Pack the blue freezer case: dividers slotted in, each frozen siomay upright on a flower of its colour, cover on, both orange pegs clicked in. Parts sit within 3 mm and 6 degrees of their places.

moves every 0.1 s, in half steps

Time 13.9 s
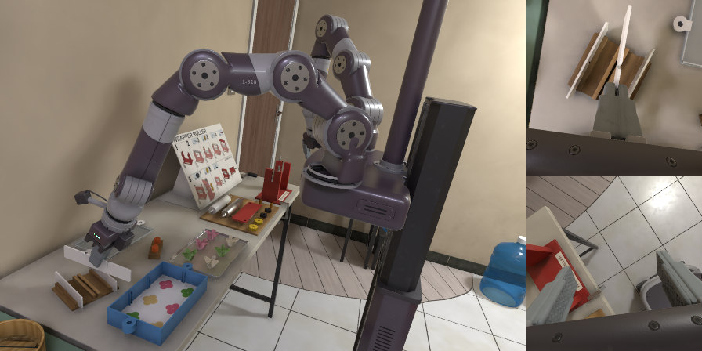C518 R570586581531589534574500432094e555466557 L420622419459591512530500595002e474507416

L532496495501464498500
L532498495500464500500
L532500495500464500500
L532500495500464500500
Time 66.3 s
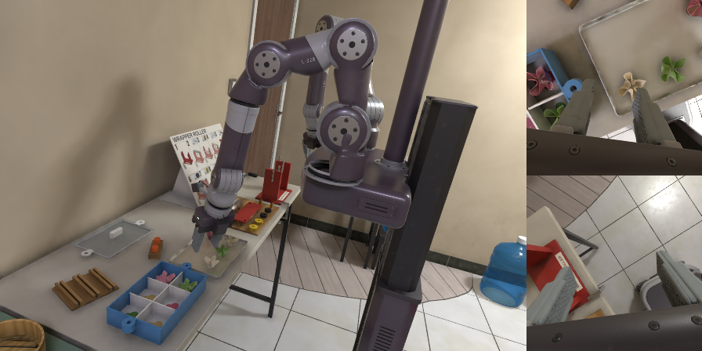C518 R570586581531589533574500432094e555466558 L479623451482596524582501557046e504499434

L536518526501528498500e494514516
L522522517501518498500e489518512
L513522509503510499500e490520508
L506514502e493514503
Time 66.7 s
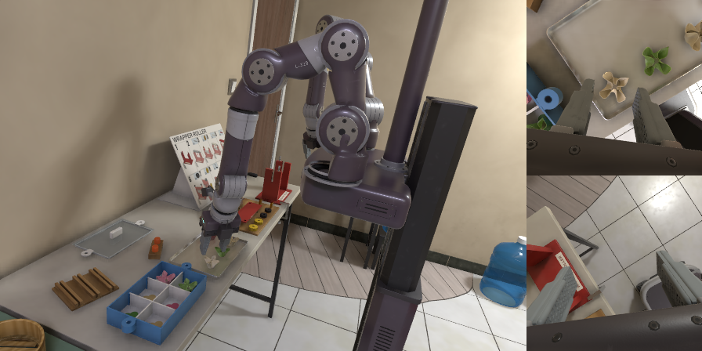C518 R570586581531589534574500432094e555466557 L483627455486595526588500547046e503503436

L503504499500502500500
hold
hold
L501510498500498500500
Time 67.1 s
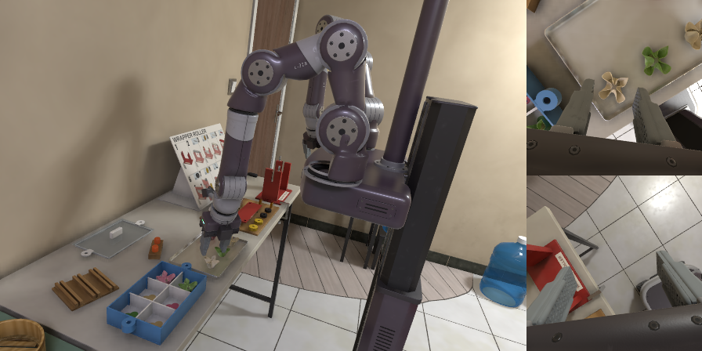C518 R570586581531589533574500432094e555466557 L483628455486596526589500546046e502503437

L501524498e488522504
L501532503e481530507
L499534504e482532509
L497528505e487528508
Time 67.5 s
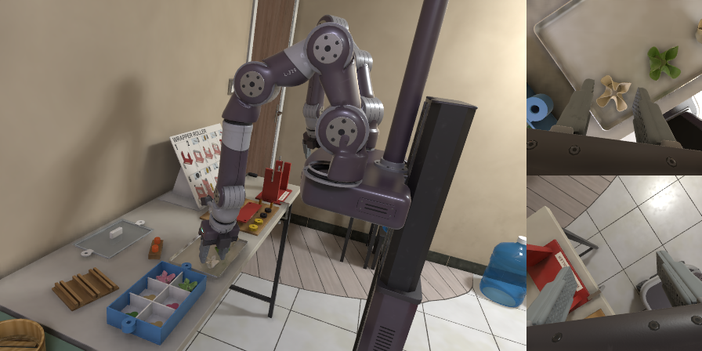C518 R570586581531589533574500432094e555466557 L483635455487596526588500547046e499509438

L499522504e491522506
L499510502e495512504
hold
hold
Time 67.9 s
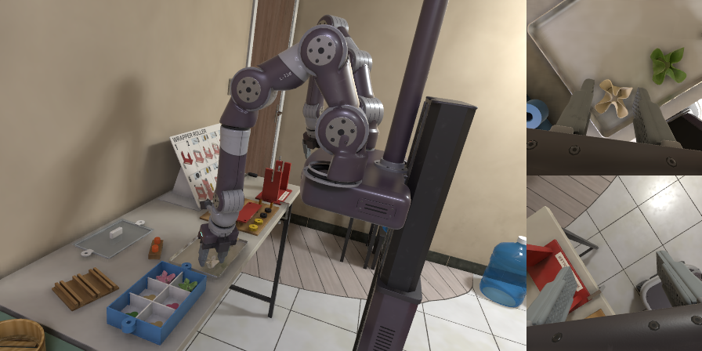C518 R570586581531589533574500432094e555466557 L482637456486596526588500547046e498512439

hold
L501498498500500500497
hold
L501498498500500500497
hold
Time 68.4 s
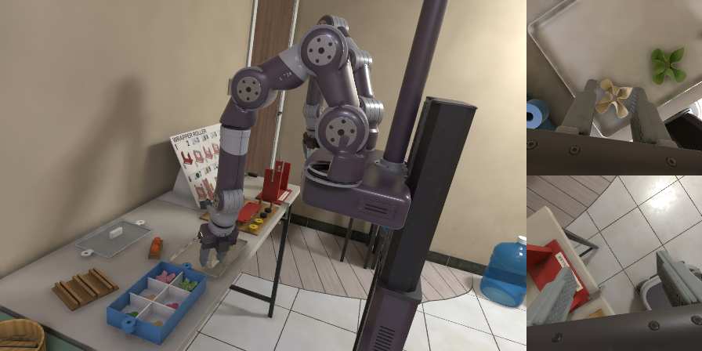C518 R570586581531589533574500432094e555466557 L482637456486596526588500547040e497512439

L503500499502498501497
hold
L501498498500500500497
hold
